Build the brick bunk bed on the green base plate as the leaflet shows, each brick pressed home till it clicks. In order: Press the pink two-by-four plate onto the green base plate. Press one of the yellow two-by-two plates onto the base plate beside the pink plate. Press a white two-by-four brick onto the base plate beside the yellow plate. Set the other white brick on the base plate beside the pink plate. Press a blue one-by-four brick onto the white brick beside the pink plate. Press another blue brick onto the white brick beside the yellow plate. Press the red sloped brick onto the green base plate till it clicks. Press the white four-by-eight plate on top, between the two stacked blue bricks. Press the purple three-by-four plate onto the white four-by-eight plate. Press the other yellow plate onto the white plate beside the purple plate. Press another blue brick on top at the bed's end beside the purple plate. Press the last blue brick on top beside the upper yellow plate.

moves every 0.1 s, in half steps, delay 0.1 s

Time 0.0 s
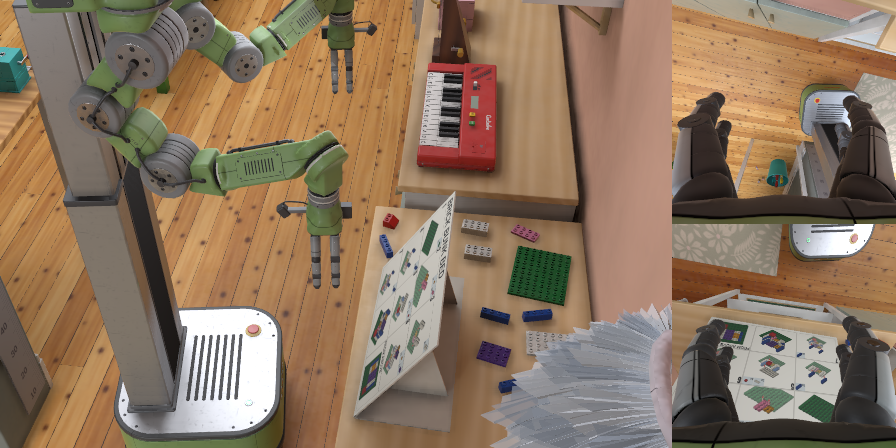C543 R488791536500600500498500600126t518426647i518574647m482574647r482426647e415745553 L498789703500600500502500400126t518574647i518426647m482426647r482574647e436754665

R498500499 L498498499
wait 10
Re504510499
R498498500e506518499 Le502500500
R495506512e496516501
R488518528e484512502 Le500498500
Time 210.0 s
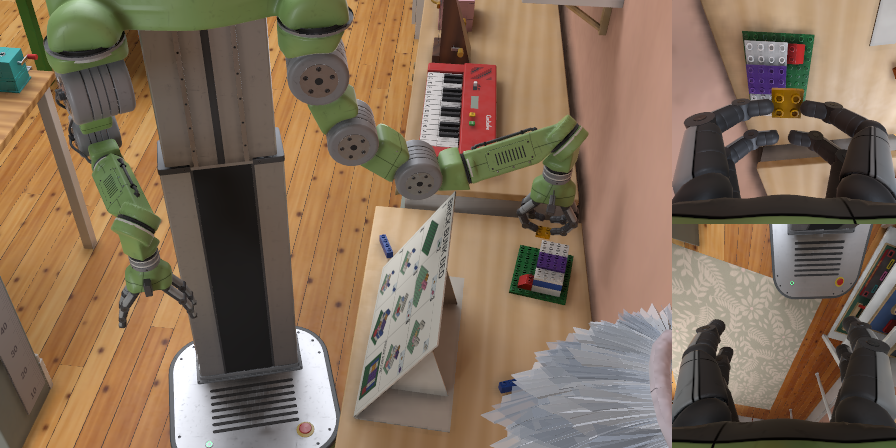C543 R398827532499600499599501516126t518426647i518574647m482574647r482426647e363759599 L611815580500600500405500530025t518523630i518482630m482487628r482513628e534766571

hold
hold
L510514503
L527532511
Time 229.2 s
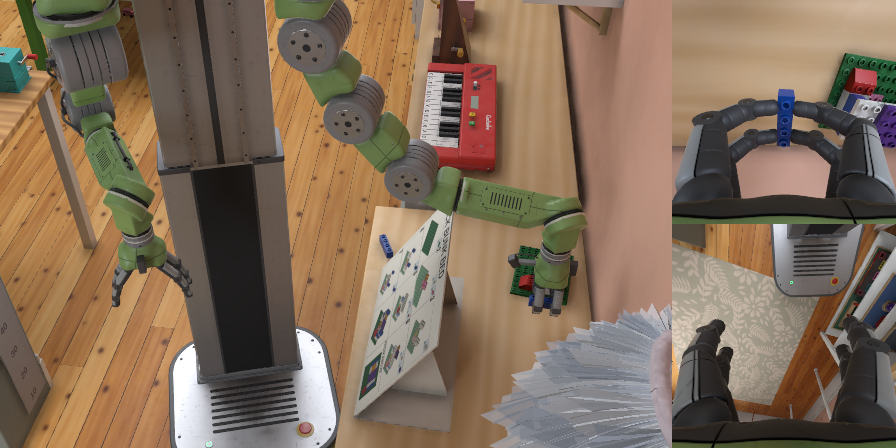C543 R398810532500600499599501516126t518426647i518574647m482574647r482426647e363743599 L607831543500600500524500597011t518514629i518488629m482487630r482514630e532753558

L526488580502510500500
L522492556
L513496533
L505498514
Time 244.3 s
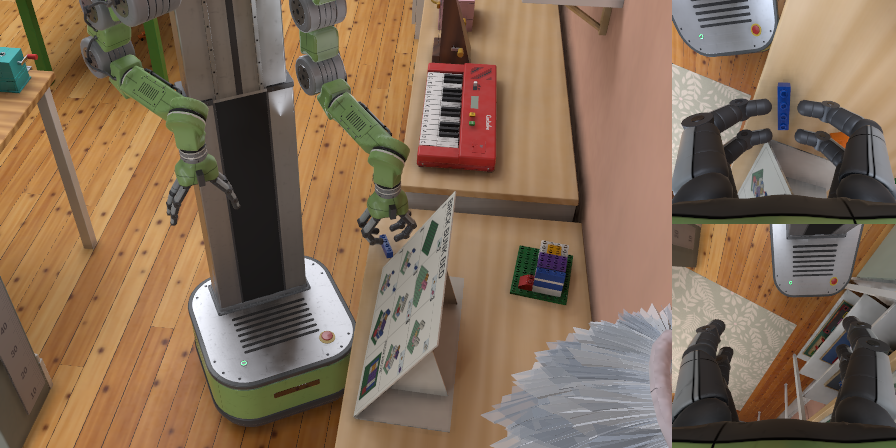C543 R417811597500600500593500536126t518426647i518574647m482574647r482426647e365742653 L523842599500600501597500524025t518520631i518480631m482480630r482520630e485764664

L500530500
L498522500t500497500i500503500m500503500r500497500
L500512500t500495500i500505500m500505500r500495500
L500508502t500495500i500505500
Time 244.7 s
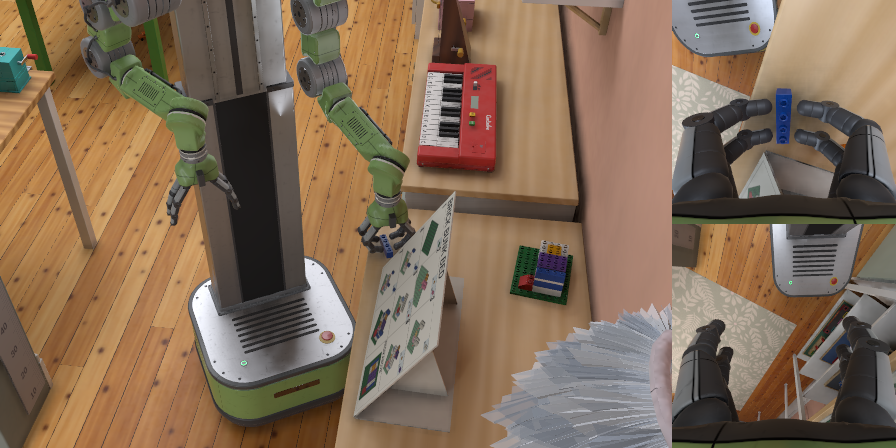C543 R417811597500600500593500536126t518426647i518574647m482574647r482426647e365742653 L523847599500600501597500524020t518518631i518482631m482482630r482518630e486765663

Lt500496500i500505500m500505500r500495500
Lt500497500i500505500m500505500r500495500
Li500505500m500505500r500495500
Lt500500499i500503498m500502499r500498499
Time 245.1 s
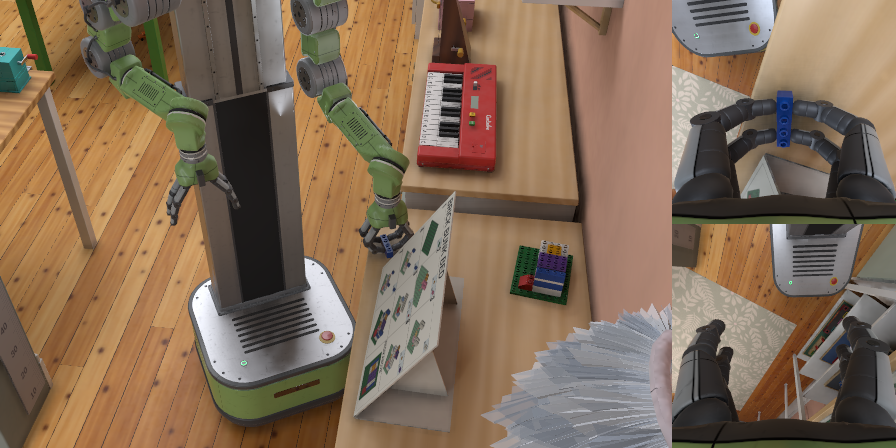C543 R417811597500600500593500536126t518426647i518574647m482574647r482426647e365742653 L523847599500600500597500524013t518515631i518486632m482486631r482514631e486765663

Lt500497497i500509495m500508495r500492495
Lt500493494i500514491m500513491r500487491
L500498498t500491494i500514491m500514491r500485491
L500488498t500492495i500513492r500486492
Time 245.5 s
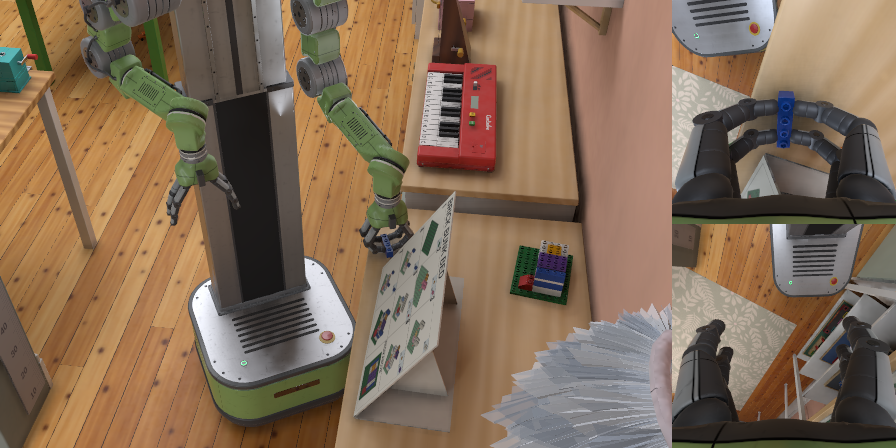C543 R417811597500600500593500536126t518426647i518574647m482574647r482426647e365742653 L523847599500600500597500524011t518514629i518488630m482487629r482514630e486765663

L506476501t500492496m500513493
L534460505
L566446506500496500500
L586446502500478500500
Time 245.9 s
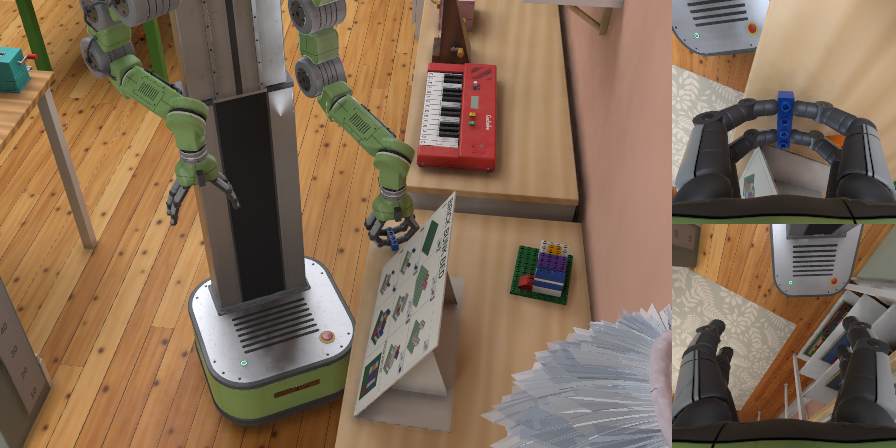C543 R417811597500600500593500536126t518426647i518574647m482574647r482426647e365742653 L530839600500600500597500525011t518514629i518488630m482487629r482514630e485764661

L597450495500462500500
L601452490502450500500
L600450484502442500500
L595450475500436500500
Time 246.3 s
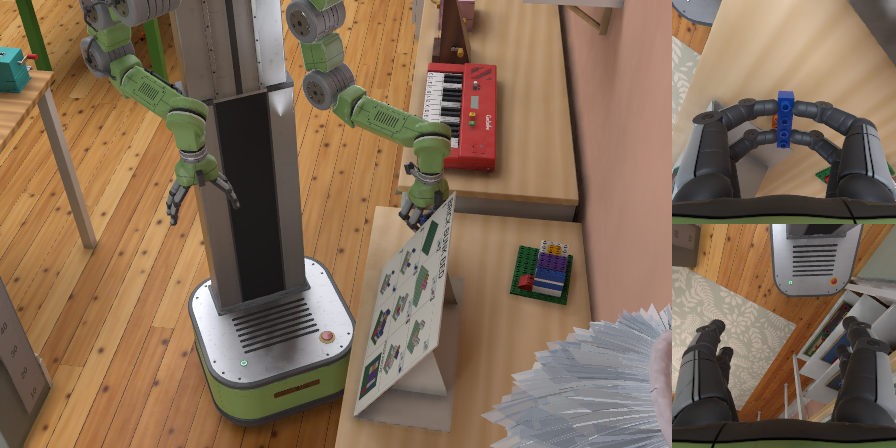C543 R417811597500600500593500536126t518426647i518574647m482574647r482426647e365742654 L554827597499600500578501562011t518514629i518488630m482487629r482514630e494765649

L593450469500436498500
L592450465502438498500
L588450462502442500500
L580452462500452500500
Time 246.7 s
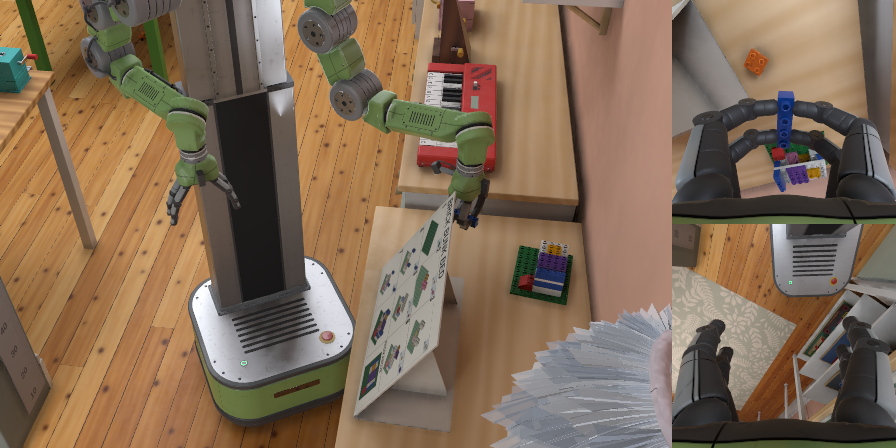C543 R417811597500600500593500536126t518426647i518574647m482574647r482426647e365742654 L572817591500600500547500588011t518514629i518488630m482487629r482514630e511762636

L568458464500462498500
L549468475500478498500
L530480485500492500500
L515488493
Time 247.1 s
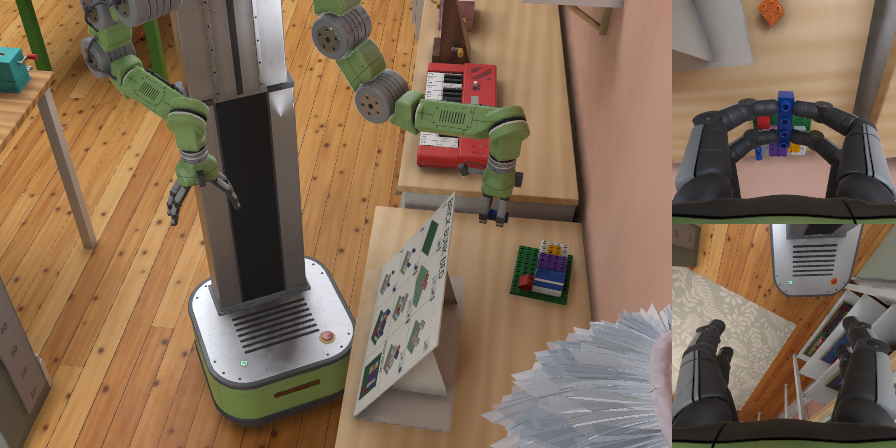C543 R417811597500600500593500536126t518426647i518574647m482574647r482426647e365742653 L584811585500600501529500596011t518514629i518488630m482487629r482514630e522758629

hold
L498498502498500498500
hold
L498500500500500500500
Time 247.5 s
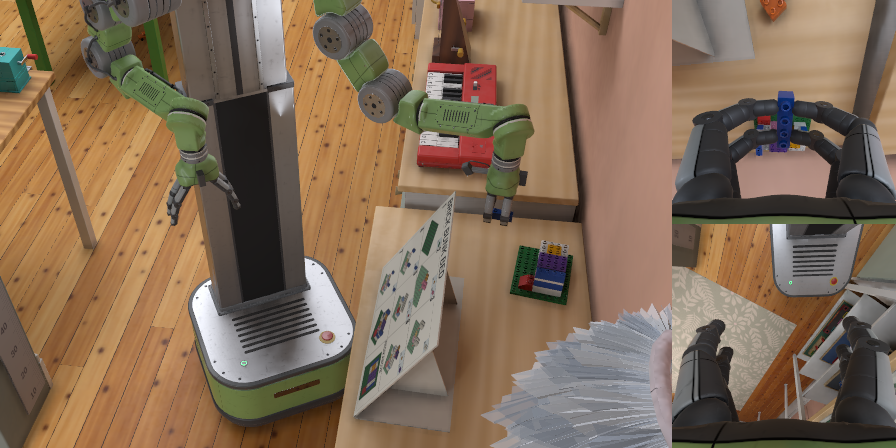C543 R417811597500600500593500536126t518426647i518574647m482574647r482426647e365742653 L584810585500600500529500596011t518514629i518488630m482487629r482514630e522758629

hold
hold
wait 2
L498498502
L498498504
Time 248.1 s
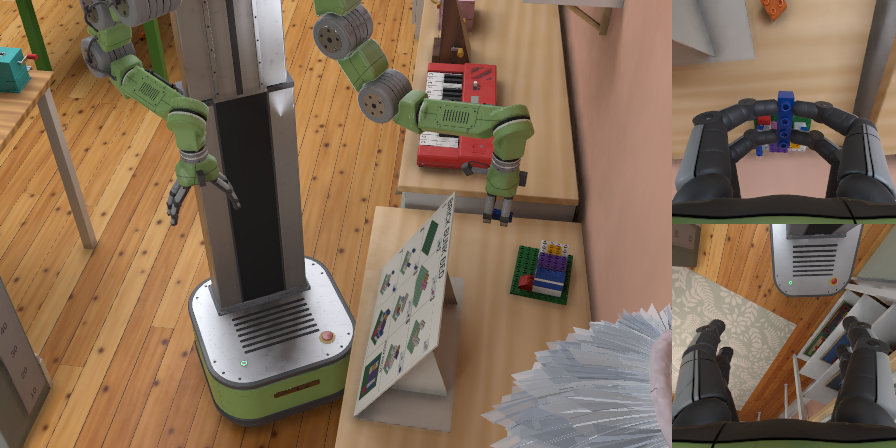C543 R417811597500600500593500536126t518426647i518574647m482574647r482426647e365742653 L584810584500600500529500596011t518514629i518488630m482487629r482514630e522758629

hold
hold
hold
R498504500 L498502500
R498514500e500514500 L498514500e500518500
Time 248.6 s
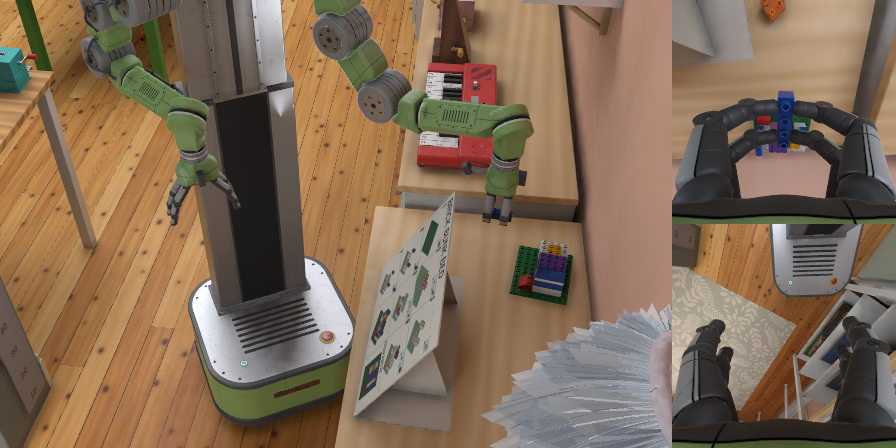C543 R417811597500600500593500535126t518426647i518574647m482574647r482426647e365742654 L584810585500600500529500596011t518514629i518488630m482487629r482514630e522758629

R500530502e498532498 L498528500e500534500
R500544502e498544498 L498542500e500544500
R500552500e500546500 L500552500e500546500
R498552500e500546500 L500552502e500546500
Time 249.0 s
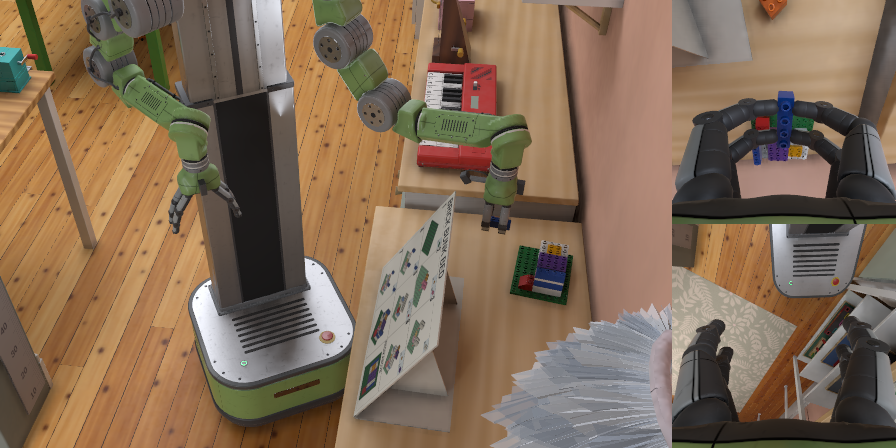C543 R417822597500600500593500535126t518426647i518574647m482574647r482426647e365750653 L584821584500600500529500596011t518514629i518488630m482487629r482514630e522767629

R498546502e500544500 L500546502e500544500
R498544502e500544500 L498544502e500544500
R500542500e500544500 L498542502e500544500
R500542500e500544500 L498540500e500544500
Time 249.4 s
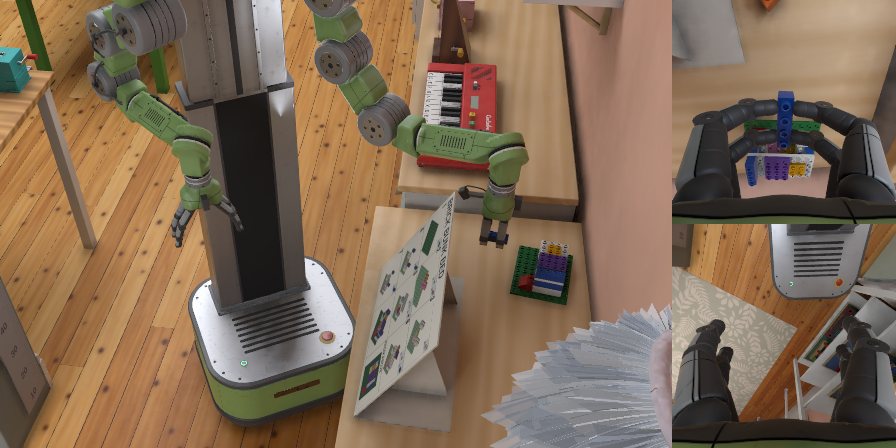C543 R417832597500600500593500535126t518426647i518574647m482574647r482426647e365760653 L584831585500600500529500596011t518514629i518488630m482487629r482514630e522777629

R498534500e500542500 L500534500e500542498
R498522500e500532502 L500520500e502534498
hold
hold
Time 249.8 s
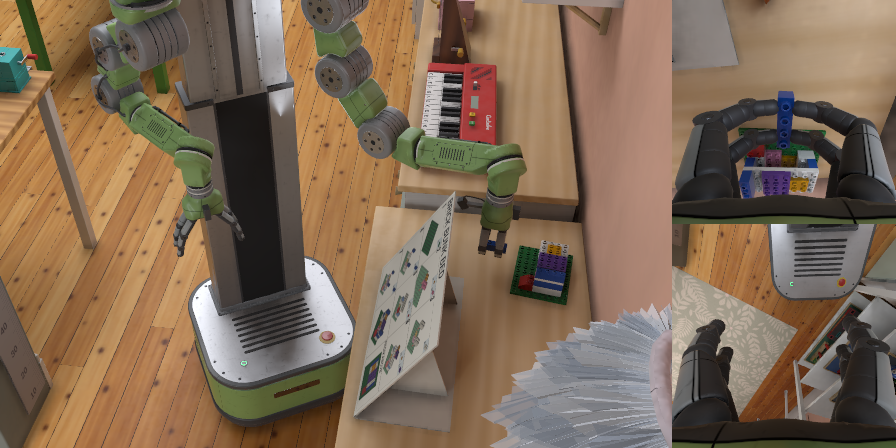C543 R417835597500600500593500536126t518426647i518574647m482574647r482426647e365767654 L584835584500600500529500596011t518514629i518488630m482487629r482514630e522784629

R500500502 Lt500493497m500514492
hold
hold
L518490502
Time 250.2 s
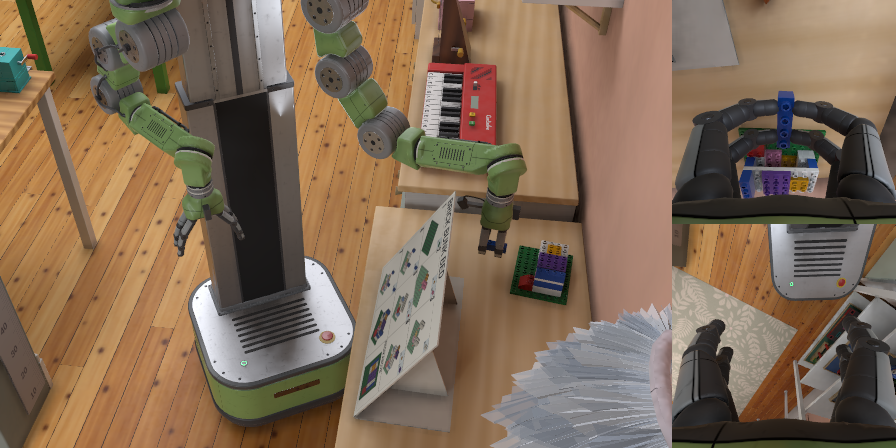C543 R417836597500600500593500536126t518426647i518574647m482574647r482426647e365766653 L584835585500600500529500596011t518514630i518488630m482487629r482514630e522783629

L540480504
L566472504
L584470506
L594472507
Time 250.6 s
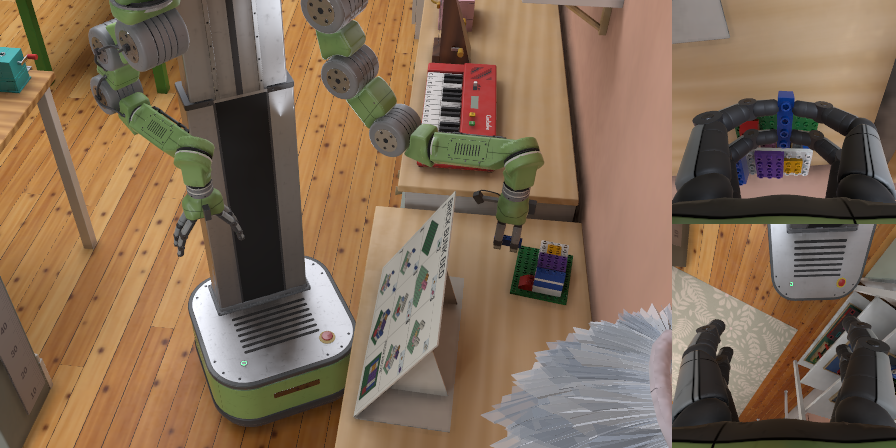C543 R417836597500600500593500536126t518426647i518574647m482574647r482426647e365766653 L600829586500600500529500596011t518514630i518488630m482487629r482514630e532778625

L596482507
L590492507
L578498506
L556504503
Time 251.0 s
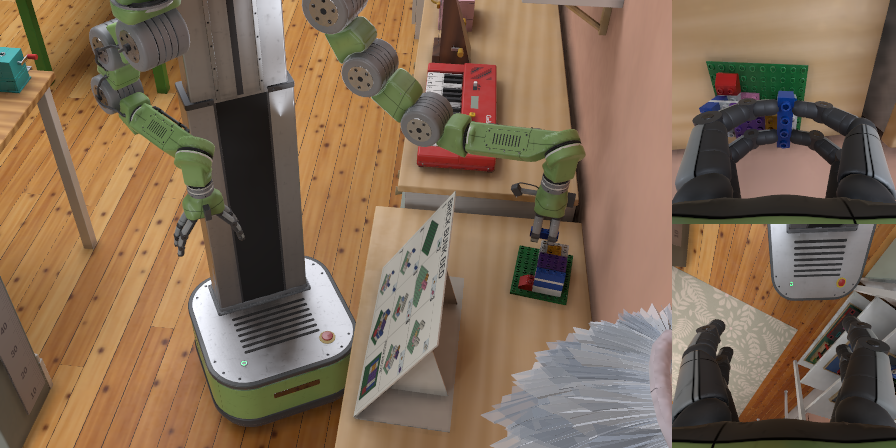C543 R417836597500600500593500536126t518426647i518574647m482574647r482426647e365766653 L617828587499600500529500596011t518514630i518488630m482487629r482514630e549766621

L532508503
L512506501
hold
hold
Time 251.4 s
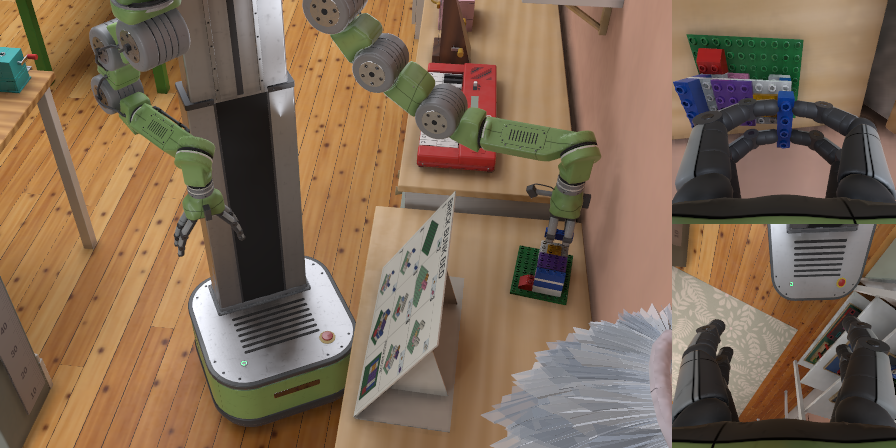C543 R417836597500600500593500536126t518426647i518574647m482574647r482426647e365767653 L622829587500600500529500596011t518514630i518488630m482487629r482514630e553763620

hold
hold
hold
hold
L496508504
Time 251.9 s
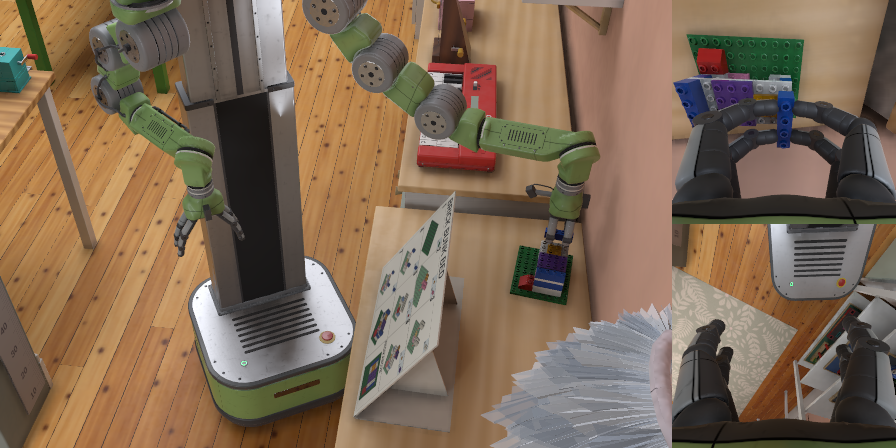C543 R417836597500600500593500536126t518426647i518574647m482574647r482426647e365767653 L622829587500600500529500596011t518514630i518488630m482487629r482514630e552763620

L493516507500498502500
L493516505
L496510502
L498506500
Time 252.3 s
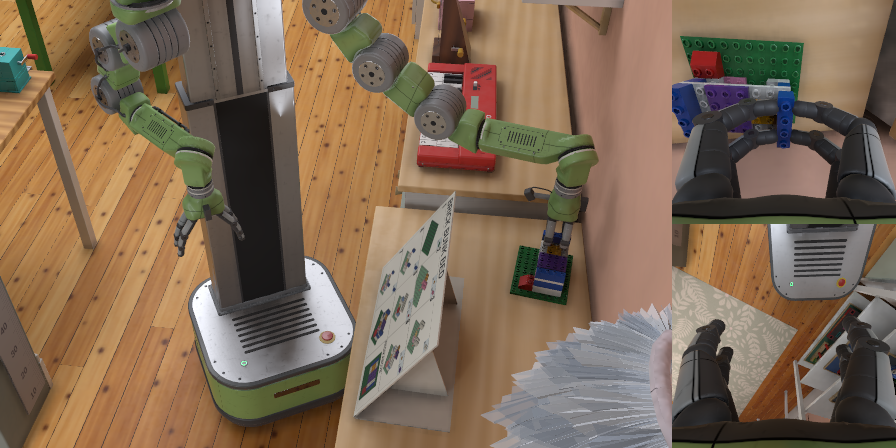C543 R417836597500600500593500536126t518426647i518574647m482574647r482426647e365767653 L621833588499600500528500596011t518514630i518488630m482487629r482514630e552764621

L498504500
hold
L496500498
L496502498
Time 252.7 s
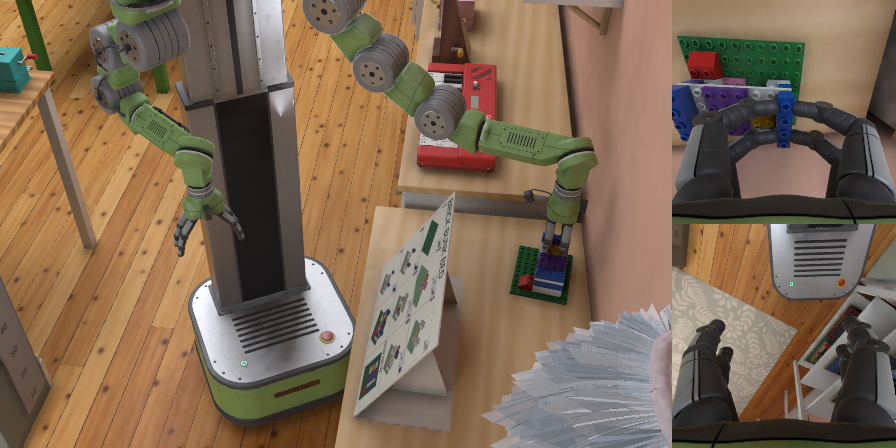C543 R417836597500600500593500536126t518426647i518574647m482574647r482426647e365767653 L621834587499600500528500596011t518514630i518488630m482487629r482514630e552764620

L498502500
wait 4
Lr499485491
hold
hold
L498504502t501488493i499520486m499521486r499478485
L498508502t501483489i499526480m500526480r500473479
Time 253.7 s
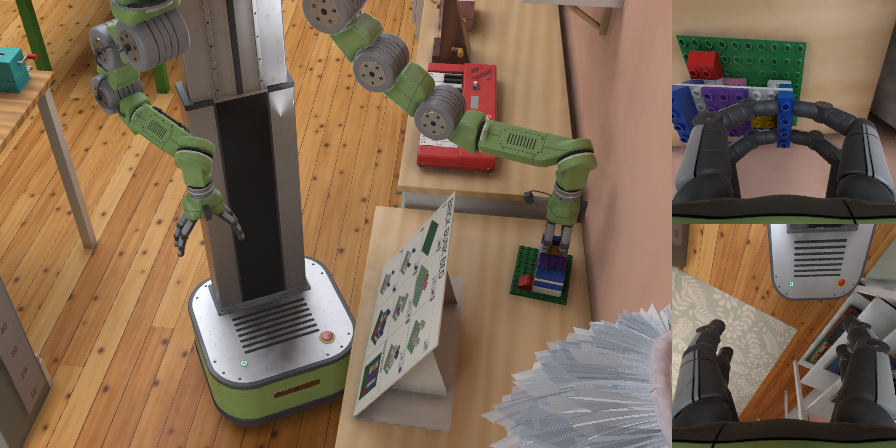C543 R417836597500600500593500536126t518426647i518574647m482574647r482426647e365767653 L621834587499600500528500596010t518514630i518488630m482487629r482514629e552764620

L498512502i499527479m500527479r500472478
L498518502
L498522502t499483489
L496524502502500502500
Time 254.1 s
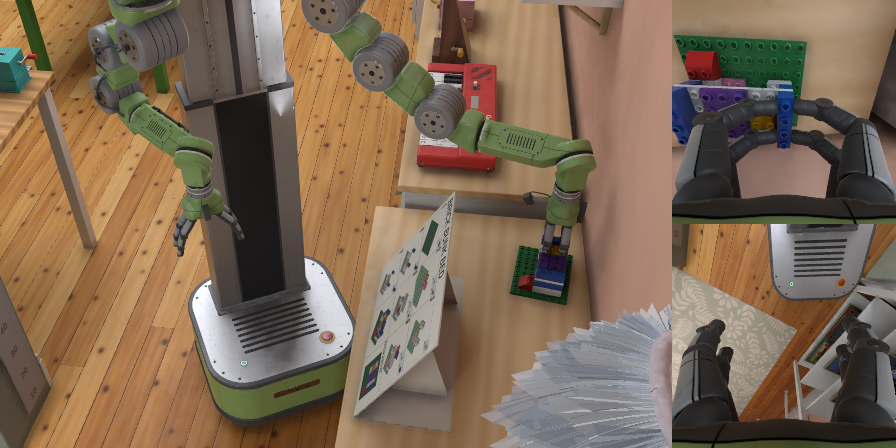C543 R417836597500600500593500536126t518426647i518574647m482574647r482426647e365766653 L621835587500600499528501596011t520514629i518487630m482487629r482514629e553763620

Lm500527481
Lt499482488r500472480
hold
hold
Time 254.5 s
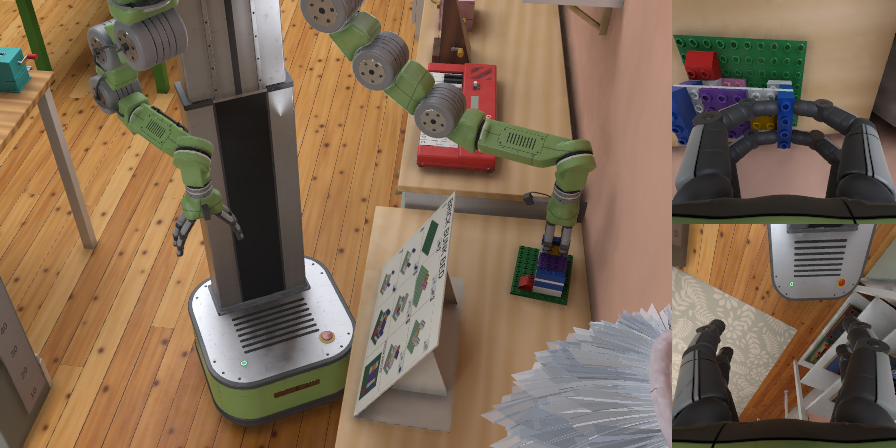C543 R417836597500600500593500536126t518426647i518574647m482574647r482426647e365767653 L621835587500600499528501596010t519514630i518488630m482487629r482514629e553763620

hold
L496512502
L496500502t500486491i500522486m500521487r500477486
L496498502t500495497i500509496m500508496r500491496
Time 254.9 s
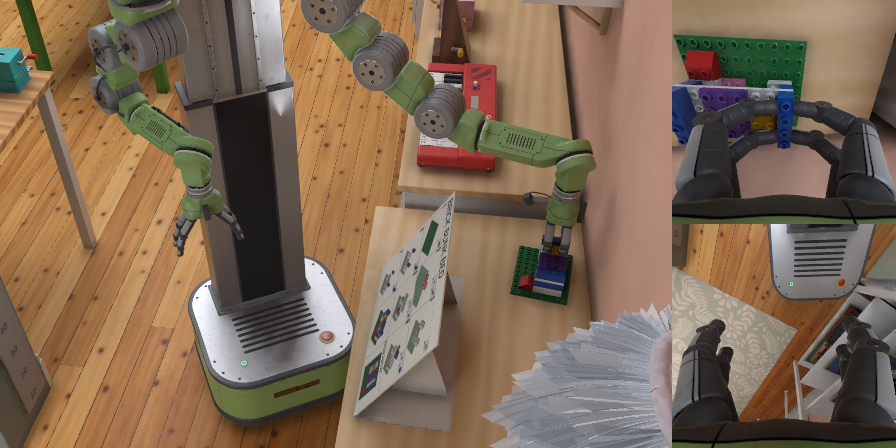C543 R417836597500600500593500536126t518426647i518574647m482574647r482426647e365767653 L621835587499600500528500596010t518514630i518488630m482487629r482514629e552764620

Lt500501500i500501500m500501500r500499500
L496498502t500502500i500499500m500499500r500501500
Lt500502500i500498500m500498500r500502500
Lt500502499i500498499m500498499r500502499
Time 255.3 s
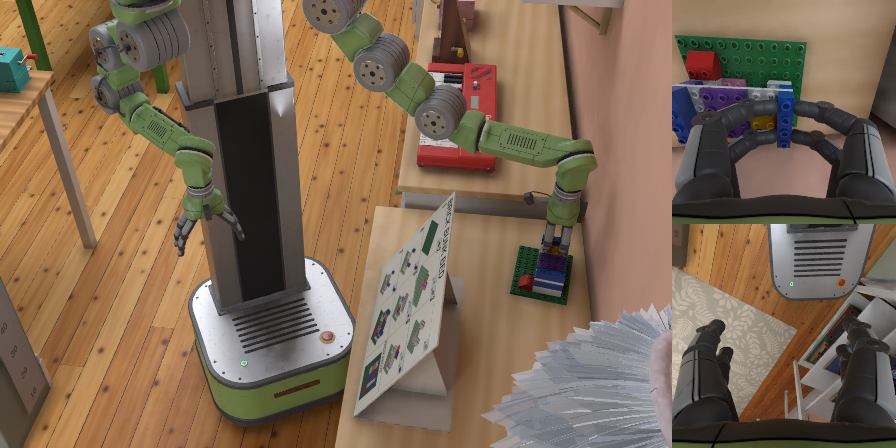C543 R417836597500600500593500536126t518426647i518574647m482574647r482426647e365767653 L621835587499600500528500596015t518517630i518486630m482485629r482516630e553763620

Lt500502499i500498499m500498499r500502499
Lm500498500r500502500
Lr500501500
Lm500498501
Lt500502500i500497500m500496501r500502500
L500496500500502498500t500502501i500496501m500495502r500503501
L504494500500504496500i500496501m500494502
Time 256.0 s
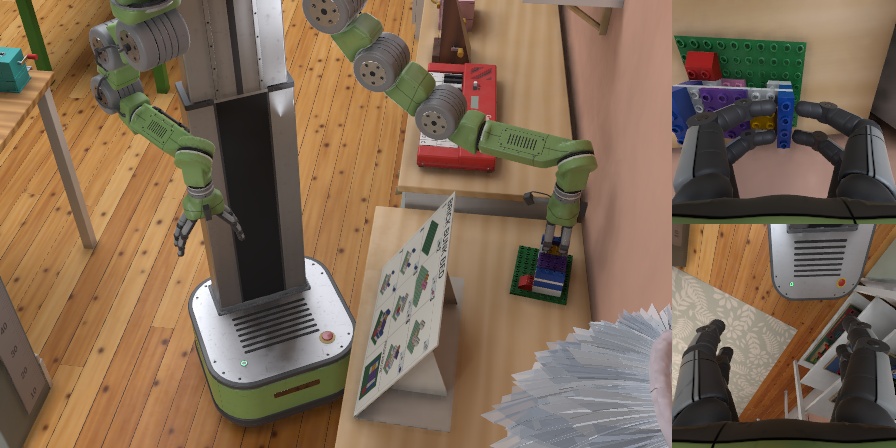C543 R417836597500600500593500536126t518426647i518574647m482574647r482426647e365767653 L621835587499600501528500596020t518519629i518483630m482483629r482518629e552763620

Lm500497502
Lm500500501
Li500499500m500501500
Lt501496500i500503500m500503499r500498500
Lt501495500i500505500m500505499r500496500
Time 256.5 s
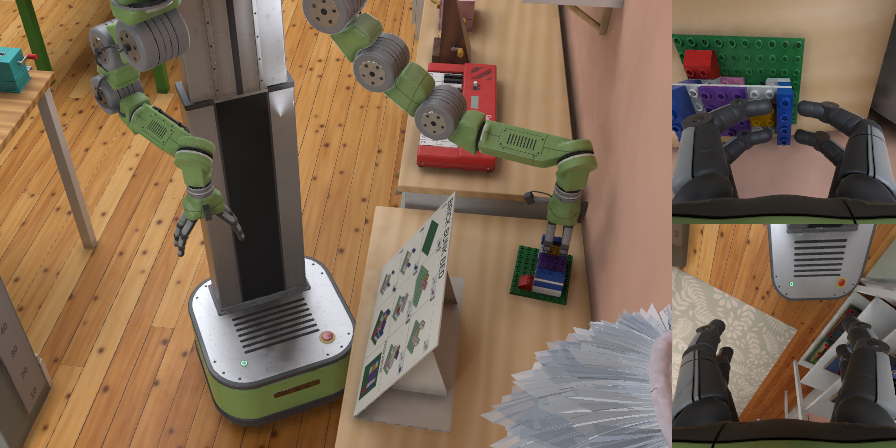C543 R417836597500600500593500536126t518426647i518574647m482574647r482426647e365767653 L622834587500600501530499595021t518518630i518481630m482480630r482519630e552764620

Lm500505500
Lt500497500i500505500m500505500r500496500
Lt500498500i500505500m500504500r500496500
Lt500497500i500505500m500505500r500496500
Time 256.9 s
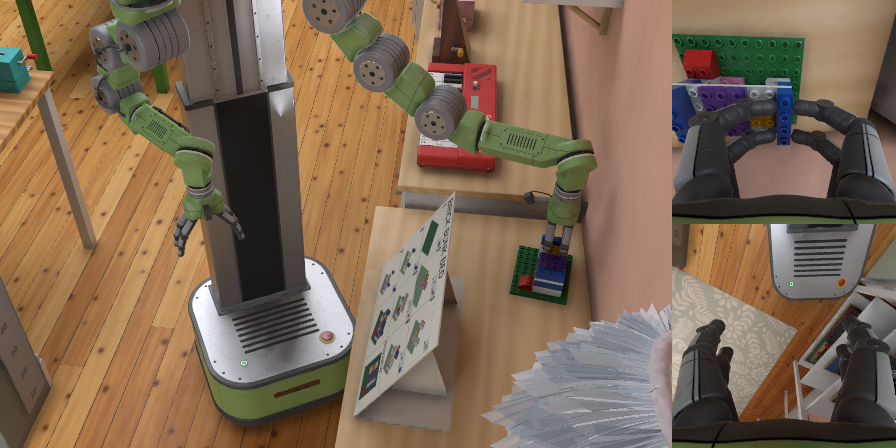C543 R417836597500600500593500536126t518426647i518574647m482574647r482426647e365767653 L622834587500600501530499595012t519515631i518486631m482486631r482515631e552764620

Lt500502500i500499500m500505500r500498500
Lt500494496i500511493m500510494r500489494
Lt500487490i500522484m500521485r500479485
Lt500480486i500529477m500527477r500471477
Lt499482488i500528479m500527479r500472479
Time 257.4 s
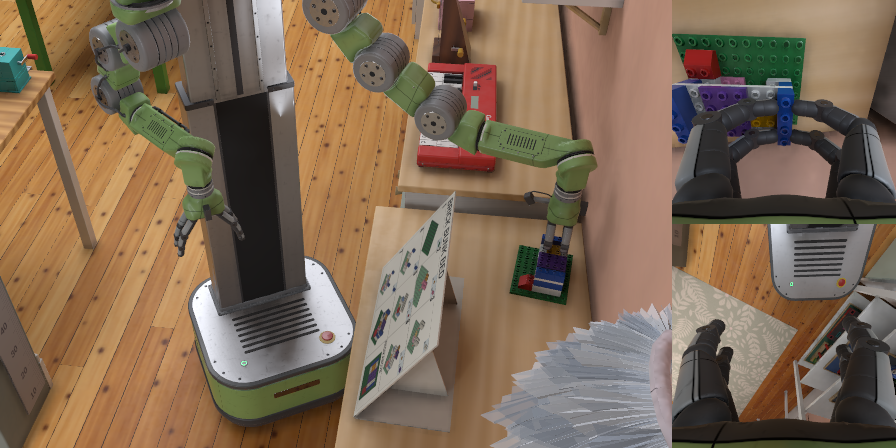C543 R417836597500600500593500536126t518426647i518574647m482574647r482426647e365767653 L622835587500600501530499595011t519514629i518487630m482487630r482514629e552764620

Lt499482488
L498498500
hold
hold
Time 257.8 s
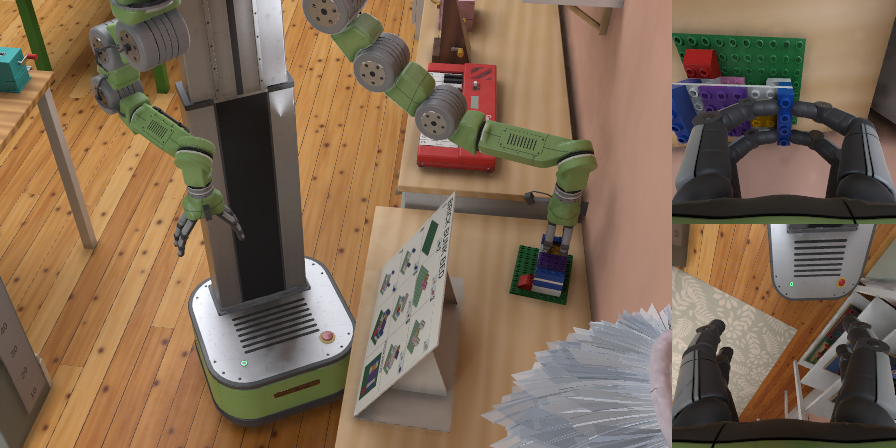C543 R417836597500600500593500536126t518426647i518574647m482574647r482426647e365767653 L622835587500600501530499595010t518514630i518487630m482487630r482514630e553763620

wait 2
L498502502
L498508502
L498514502
L498520502
L498524502
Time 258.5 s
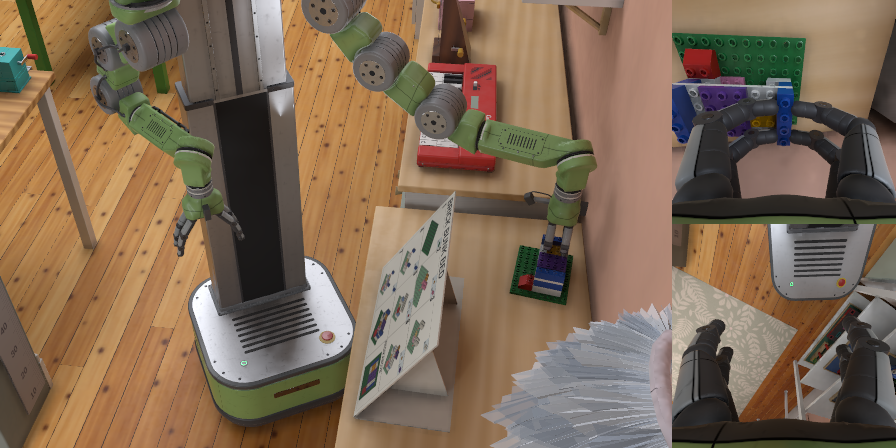C543 R417836597500600500593500536126t518426647i518574647m482574647r482426647e365766653 L622835587501600500530499595011t518514629i518487630m482487630r482514629e553763620

L498528502
hold
hold
hold
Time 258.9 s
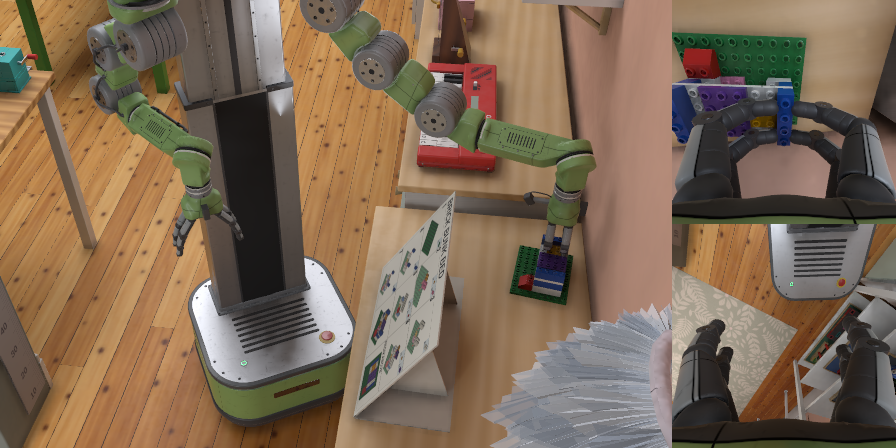C543 R416836597500600499593500536126t518426647i518574647m482574647r482426647e365766653 L622835587501600500530500595011t518514629i518487629m482487630r482514629e553762620

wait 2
L496512502t500491495i500516491m500516491r500484491
L496500502t500501500i500501500m500501500r500499500
L498498502i500499500m500499500r500501500
Lt500502500m500498500
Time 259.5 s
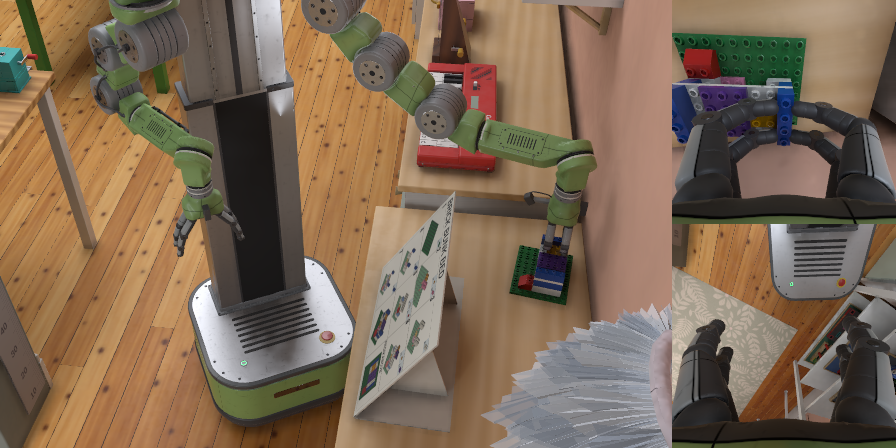C543 R417836597500600500593500535126t518426647i518574647m482574647r482426647e365767653 L622835587500600501530500595011t518515629i518487630m482487630r482514630e553764620

L496498502t500502500i500498500m500498500r500502500
R496500502 Lt500502500i500498500m500498500r500502500
Li500498500
Li500498500
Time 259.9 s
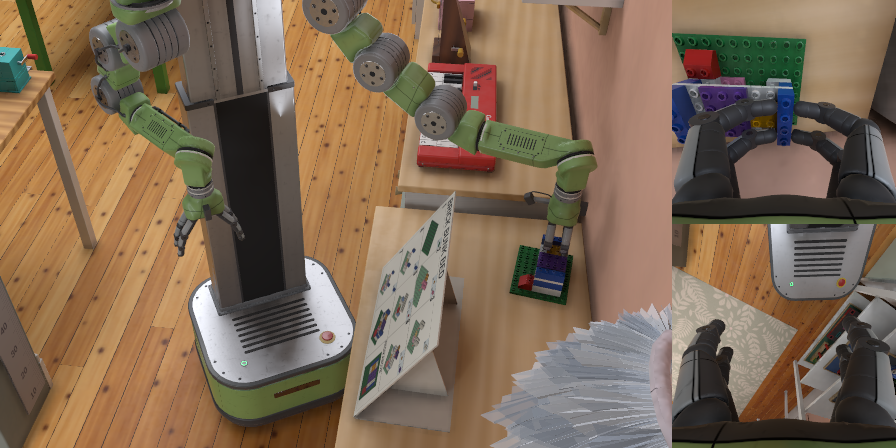C543 R417836597500600500593500535126t518426647i518574647m482574647r482426647e365766653 L621835587500600501530499595016t518517629i518485630m482484630r482516630e552764620

L500492500t500504500i500494500m500494500r500505500
L498478500t500510501i500489501m500489500r500510501
L492450501t501515502i500484502m500484501r500515502
L480418504t501515507i500482508m500482508r500517508
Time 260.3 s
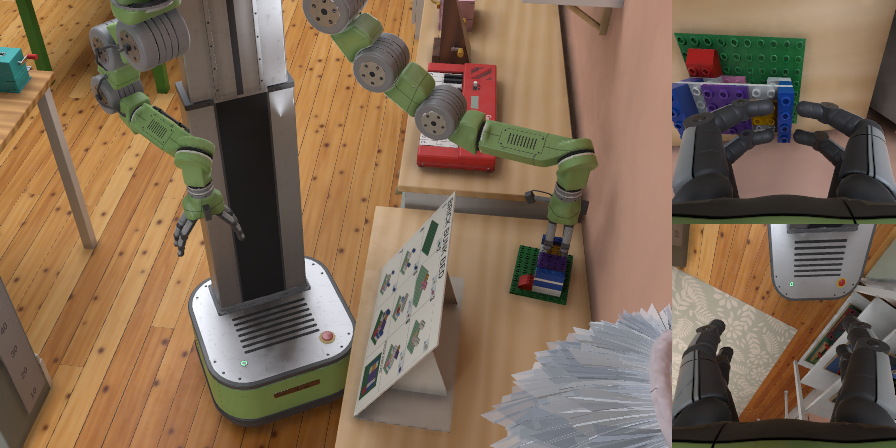C543 R417836597500600500593500535126t518426647i518574647m482574647r482426647e365766653 L621830587500600501530499595035t518526630i518475631m482475631r482525631e551764620

L467402507t500511507i500487508m500487508r500513508
L457408508
L459428506500500502500t500502502
L471450505
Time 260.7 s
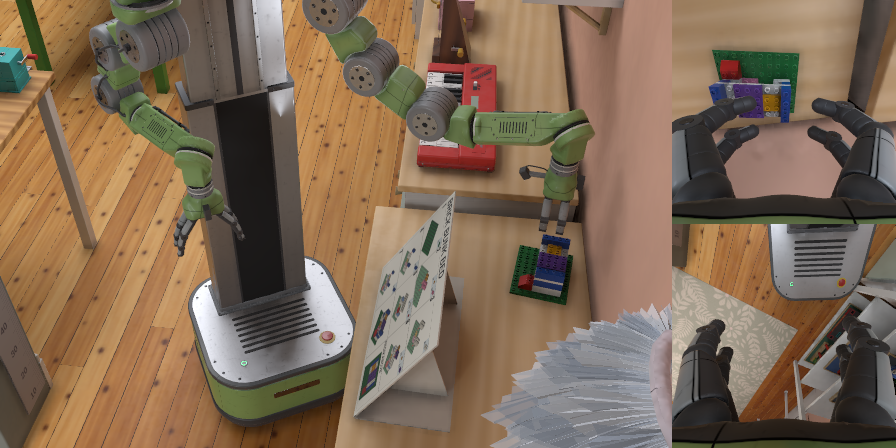C543 R417836597500600500593500536126t518426647i518574647m482574647r482426647e365766653 L615812588501600500530500595059t518537637i518462638m482462638r482538638e546766622

L483472504
L492488501
Lt500501501
hold
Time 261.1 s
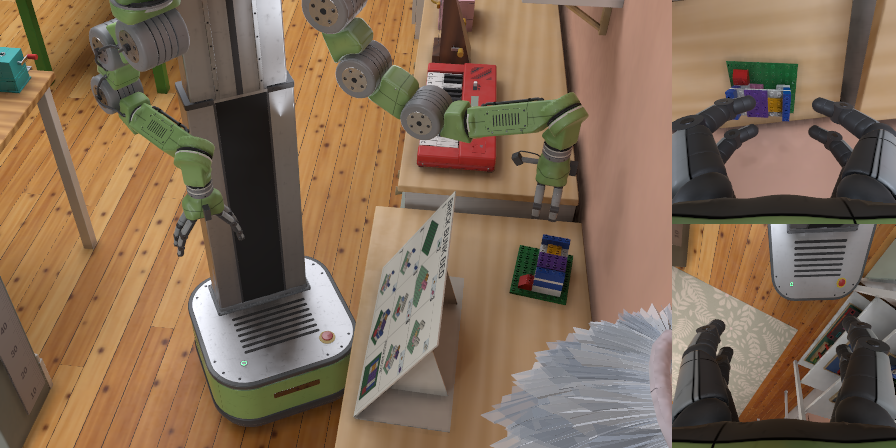C543 R417836597500600500593500536126t518426647i518574647m482574647r482426647e365766653 L612807589500600500530500595059t519537638i518462639m482462639r482538639e545765622

hold
hold
hold
hold
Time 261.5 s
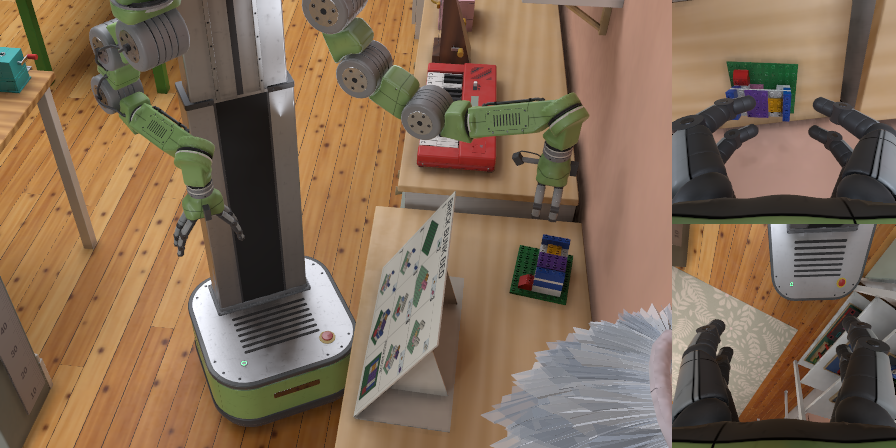C543 R417836597500600500593500536126t518426647i518574647m482574647r482426647e365766653 L612807589500600500530500595060t518538639i518462639m482462639r482538639e545765622

hold
hold
hold
hold
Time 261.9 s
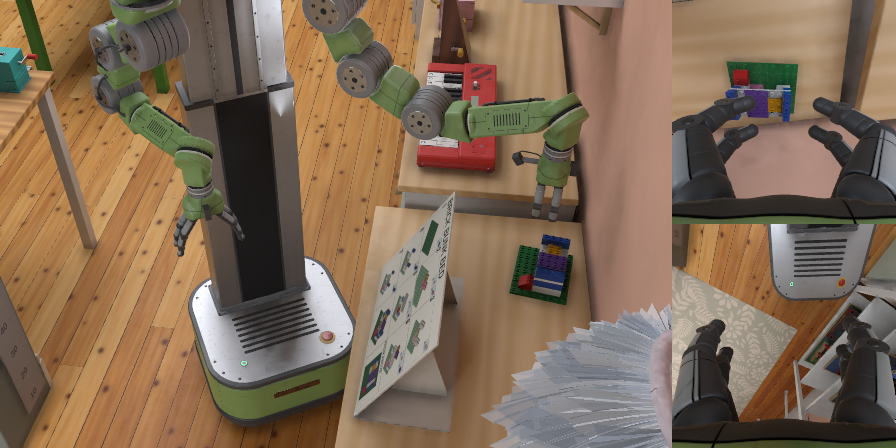C543 R417836597500600500593500536126t518426647i518574647m482574647r482426647e365766653 L612807589500600500530500595060t518538639i518462639m482462639r482538639e545765622

done
